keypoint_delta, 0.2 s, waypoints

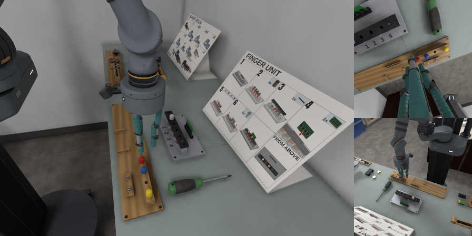R -59 400 376, 0 100 0, 63 0 -78, 32. Base. Camera 493, 5 62 78, 100 -8 0

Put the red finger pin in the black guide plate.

R492517483501499499500499498 B500500500
